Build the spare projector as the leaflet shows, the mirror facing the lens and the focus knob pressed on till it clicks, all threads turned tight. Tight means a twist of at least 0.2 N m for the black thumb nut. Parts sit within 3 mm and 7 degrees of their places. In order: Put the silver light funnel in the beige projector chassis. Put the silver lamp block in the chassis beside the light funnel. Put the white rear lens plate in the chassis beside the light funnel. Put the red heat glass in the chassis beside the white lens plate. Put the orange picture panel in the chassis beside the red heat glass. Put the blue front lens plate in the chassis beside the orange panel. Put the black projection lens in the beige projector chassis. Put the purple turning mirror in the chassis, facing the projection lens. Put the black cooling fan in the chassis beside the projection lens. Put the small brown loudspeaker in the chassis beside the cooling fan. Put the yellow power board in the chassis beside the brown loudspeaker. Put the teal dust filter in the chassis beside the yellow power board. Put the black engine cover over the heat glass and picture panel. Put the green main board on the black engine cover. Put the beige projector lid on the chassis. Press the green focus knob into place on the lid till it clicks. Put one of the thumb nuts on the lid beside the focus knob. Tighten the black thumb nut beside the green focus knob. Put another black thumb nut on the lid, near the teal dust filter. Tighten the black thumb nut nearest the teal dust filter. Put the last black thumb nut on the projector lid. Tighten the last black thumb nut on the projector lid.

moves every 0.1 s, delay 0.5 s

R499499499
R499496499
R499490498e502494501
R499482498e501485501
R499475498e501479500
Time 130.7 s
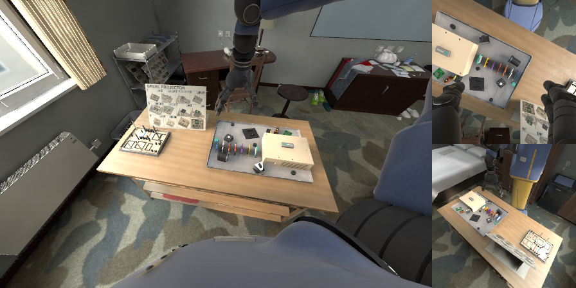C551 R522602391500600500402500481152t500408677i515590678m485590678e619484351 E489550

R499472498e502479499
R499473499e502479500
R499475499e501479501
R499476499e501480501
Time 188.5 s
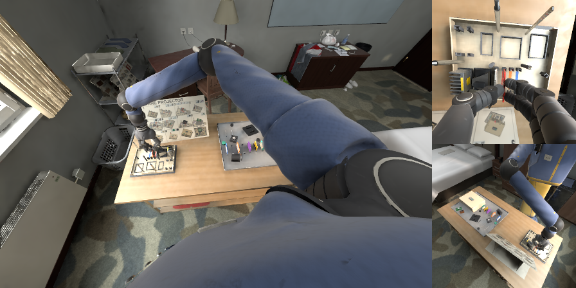C553 R396691389495600497401494490000t500489676i515510678m485511677e498557392 E474553

R497505498501500497500
hold
hold
hold
hold
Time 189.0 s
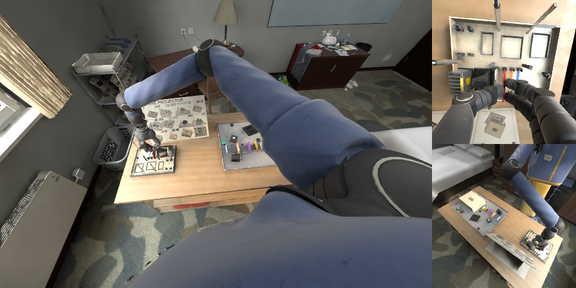C553 R395693389497600498401497490000t500489676i515510678m485511677e495558391 E474553

hold
Rt500499500i500504499m500504499
Rt500499500
Rt500500501m500504499
Rt500500501i500504499m500505500
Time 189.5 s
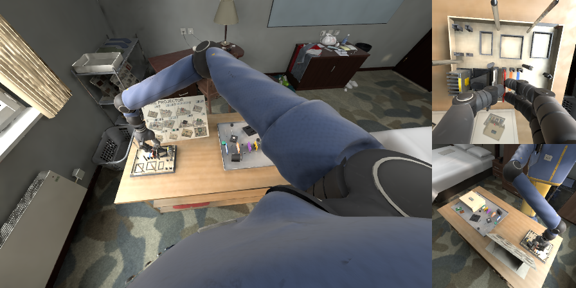C553 R395693389499600498401499490000t500490676i515511678m485511677e494559390 E474553

Ri500506501m500503501
Rt500499500i500504501
hold
hold
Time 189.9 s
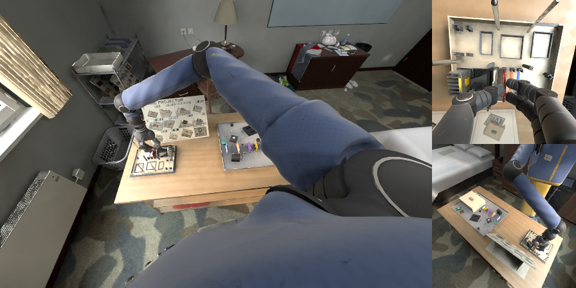C553 R395694389499600498401499490001t500490676i515514677m485515677e493559390 E474553

Rm500499500
hold
hold
R500493499
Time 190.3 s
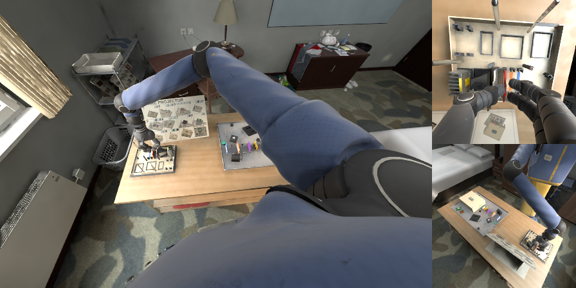C553 R395693389499600498401499490005t500490676i515519678m485517677e493559390 E474553

R500485499
R503475499
R508470499
R524477501m500501501e522483510
R540489502e535489513
R554496504e548494516
R563498505e556495516
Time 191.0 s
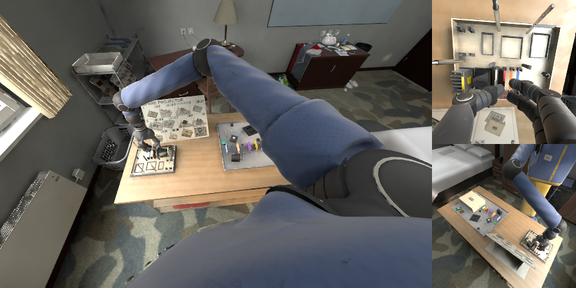C553 R396690389499600498401499490006t500490676i515519678m485517677e494557390 E474553

R567499505
R566498505500500499500
R566499504e559497508
R566498505e559493505
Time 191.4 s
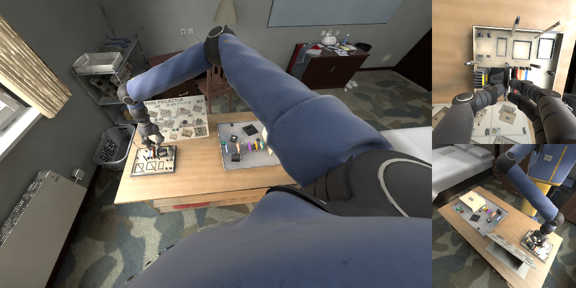C553 R411682390498600499401498490006t500490676i515519678m485518678e510549396 E474553

R567498505e560494502
R567498505e563496500
R567498505500500499500e564496497
R567497506e562497493
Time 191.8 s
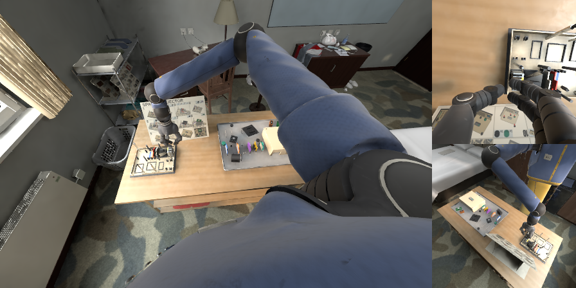C553 R438683392499600499401499490006t500490676i515519678m485518678e535548401 E474553

R567499505e564500490
R567497505500500499500e564499487
R566497505e563497484
R567500504e560498481
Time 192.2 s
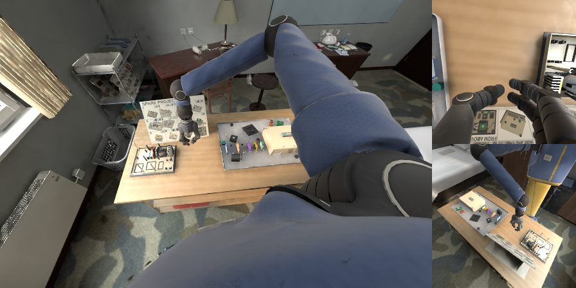C553 R463683394499600499401499490006t500490676i515519678m485518678e555546401 E474553

R566498505500500499500
R565497505
R559498504e559515472
R552498504e551514473
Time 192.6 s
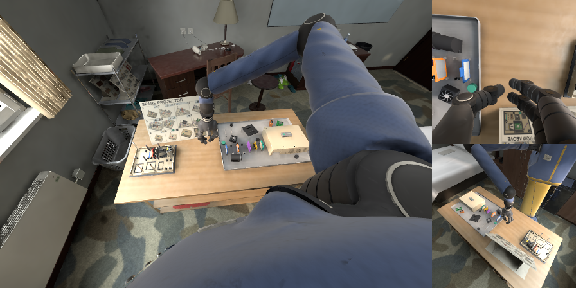C553 R494681397499600499401499490006t500490676i515519678m485518678e589543395 E474553

R543499502e539509477
R533498502501500499500
R521498501
R513498500
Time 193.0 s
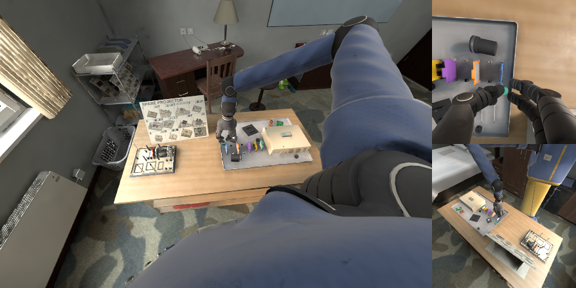C553 R520681399499600500401499490006t500490676i515519678m485518678e615544384 E474553

hold
hold
hold
hold
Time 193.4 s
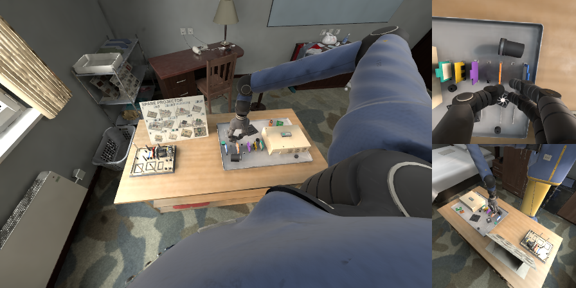C553 R535681400500600500401500490006t500490676i515519678m485518678e628546376 E474553

R500498499
hold
hold
hold
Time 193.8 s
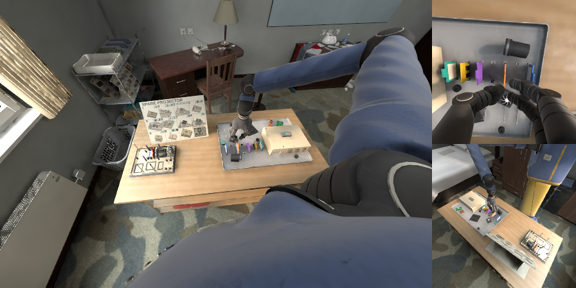C553 R536681400500600500401500490006t500490676i515519678m485518678e629546375 E474553

R499504497t500490501
R499510495
R500519492
R500524490t500497500
R500524492
R500519496e497507503
R500513498
R499508499
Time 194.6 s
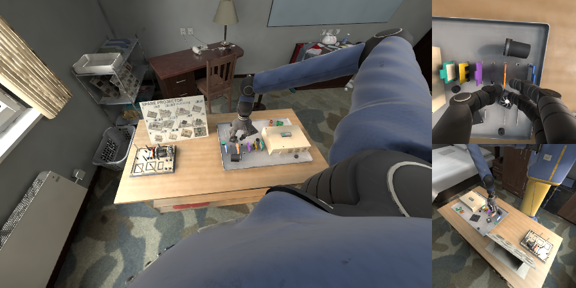C553 R536684400500600500401500490014t500482677i515519678m485518678e628549376 E474553

hold
hold
hold
hold
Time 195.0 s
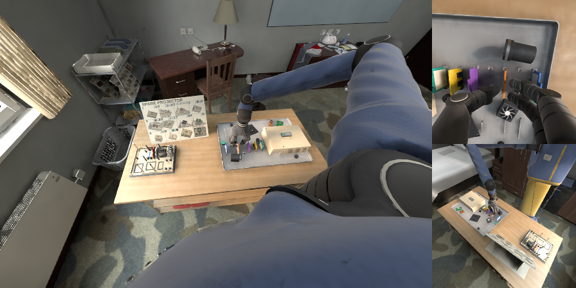C553 R536694397500600500401500490016t500480677i515519678m485518678e626551377 E474553

hold
Rt500506500i500496501m500494500
hold
Rt500506500m500494500
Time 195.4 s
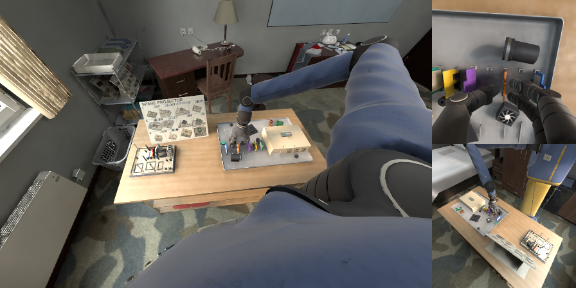C553 R536695397500600500401500490016t500480677i515519678m485518678e626552377 E474553

Rt500506500i500494500m500494500
Rt500506500i500494500m500494500
Ri500494500m500498500
Rt500500499i500494499m500499499
Rt500506497i500496498m500494497
Rt500510495i500494496m500490496
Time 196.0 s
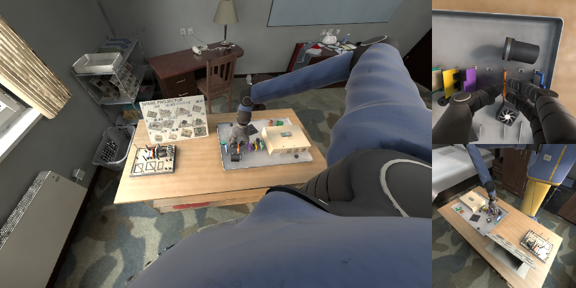C553 R536695397500600500401500490006t500486677i515516679m485513678e626552377 E474553

Rt500515494i500493496m500489496
R500495499t500513494i500492496
R500489499
R499479498
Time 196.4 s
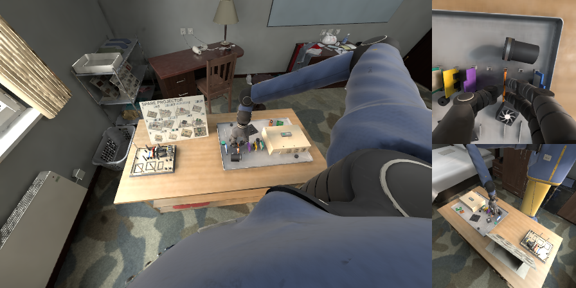C553 R536695397500600500401500490001t500488678i515511679m485511679e626552377 E474553

R499469498
R494461498
R485457498e496483502
R469464497e480483513
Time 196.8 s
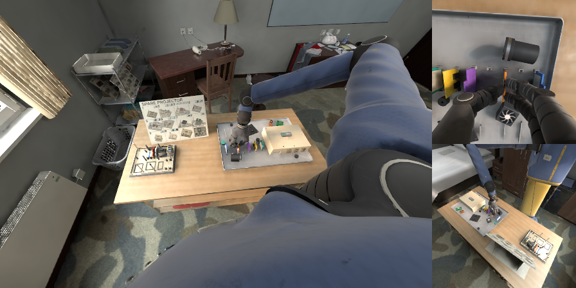C553 R537694397500600500401500490000t500490677i515511678m485510679e627551377 E474553

R452477496e462488524
R440488495e450494530
R434492494499500500500e444496530
R433491493e443497527
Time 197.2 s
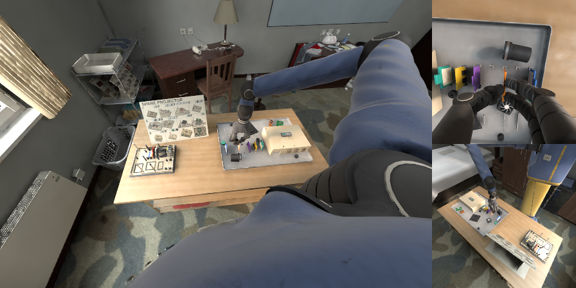C553 R536684397500600500401500490000t500490676i515511678m485510679e629548375 E474553

R433491493500500501500e441496524
R433491493e440497521
R433490494e441498518
R433491494500500501500e442500515
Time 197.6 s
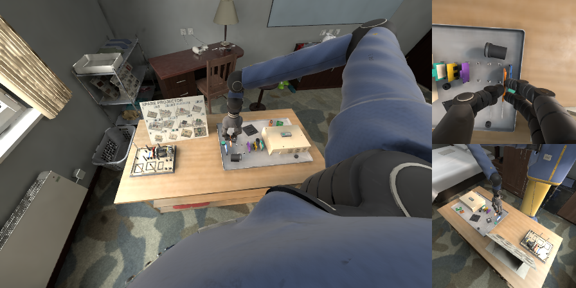C553 R515673396500600500401500490000t500490676i515511678m485510679e609542387 E474553

R433492493e442500512
R433492494e442500509
R433492494501500501500e442501506
R433490494e442499503
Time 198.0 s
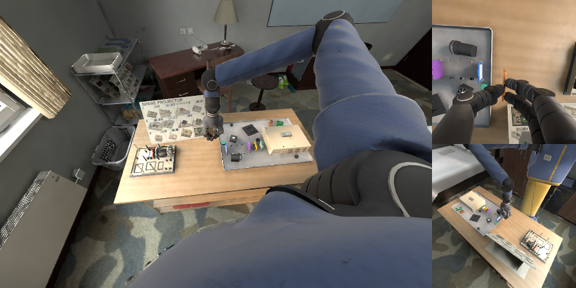C553 R488670394500600500400500490000t500490676i515511678m485510679e582540397 E474553

R433490493501500502500m500489495e442500500
R433491493e441501497
R433491494e442501495
R433492494e440502492
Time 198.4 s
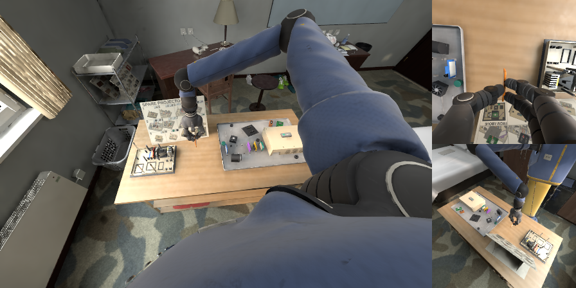C553 R463668392499600499400499490000t500490676i515511678m485510679e563540400 E474553

R433491494500500501500e440502489
R435493493e443503487
R437495493e445506485
R447504494e451512485
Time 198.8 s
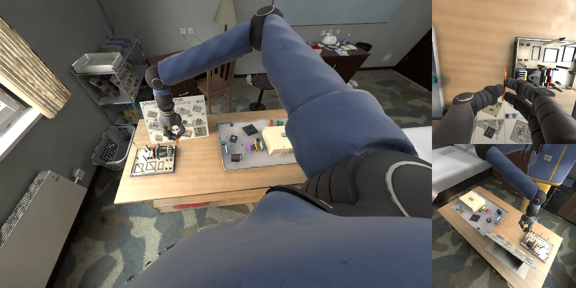C553 R432664390498600500401498490000t500490676i515511678m485510678e531539400 E474553

R461519496501500502500e464517488
R477534497
R491541499
R499541499
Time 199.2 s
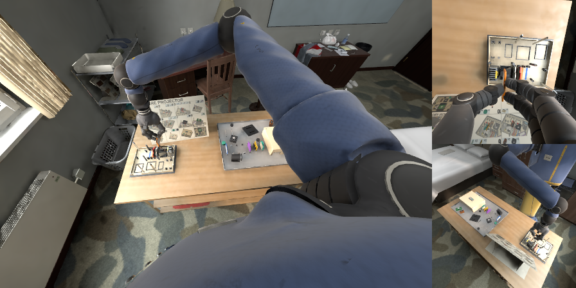C553 R409662389498600499401498490000t500490676i515511678m485510678e512539396 E474553

R502537500
R501527499
R500517498
R500508498
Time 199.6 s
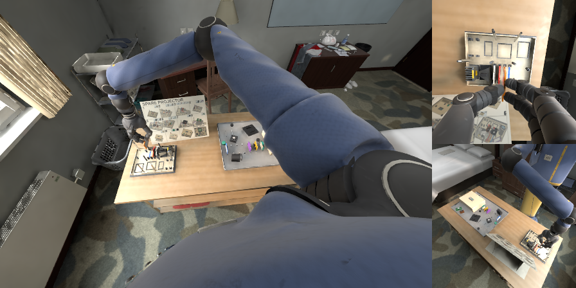C553 R391671388497600499401497490000t500490676i515511678m485510678e495548391 E474553

R500503499
hold
hold
hold
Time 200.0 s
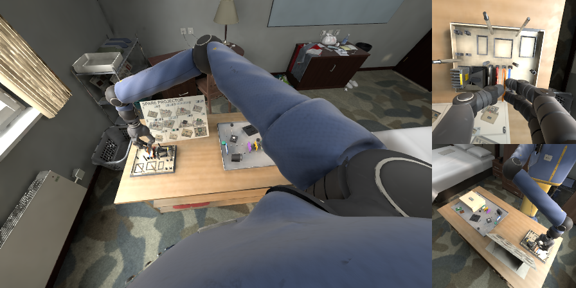C553 R391684388496600499401496490000t500490676i515511678m485510678e494555390 E474553

hold
hold
hold
R500500499501499500500
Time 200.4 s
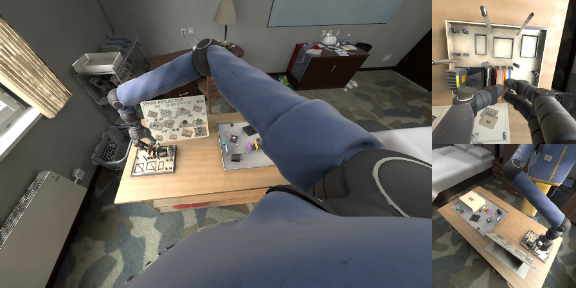C553 R391687388496600500401496490000t500490676i515511678m485510678e494557390 E474553

R500502499502499501500
R500504499e497500499
R500505499501499500500e497501498
R499505499
R500505498
R500502499
hold
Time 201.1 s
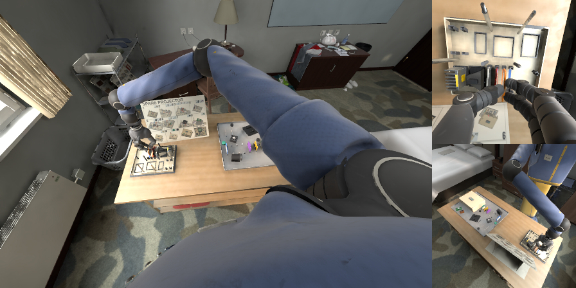C553 R391688388495600501401495489000t500490676i515511678m485510678e494557390 E474553

R500502499
hold
hold
hold
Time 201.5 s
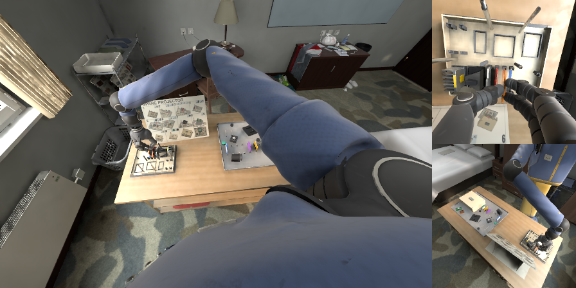C553 R391690388495600502401495488000t500490676i515511678m485510678e493558390 E474553

R500498500
R500494500
R500491499
R500490498
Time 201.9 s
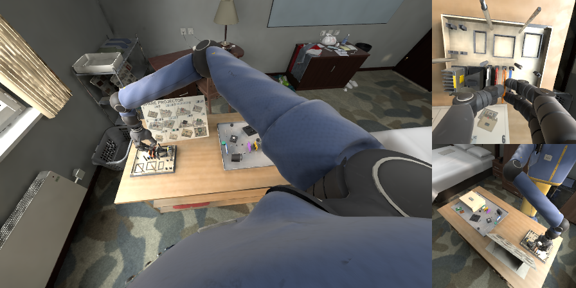C553 R391690388495600502401495488000t500490676i515511678m485510678e493558390 E474553

hold
R499496499
hold
hold
hold
